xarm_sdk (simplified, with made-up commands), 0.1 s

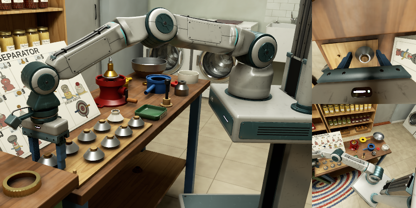R 675 320 24, 0 -1 -100, 88 -47 0, 74. Base. Camera 452 1053 451, -7 -94 -34, -100 6 3
arm.set_servo_cartesian([675.1, 320.1, 23.9, 179.7, 0.6, 62.2])
arm.set_gripper_position(572)
base.move(0.0, 0.0, 0.0)

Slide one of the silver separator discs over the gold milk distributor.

arm.set_servo_cartesian([676.6, 318.7, 26.0, 179.7, 0.6, 62.2])
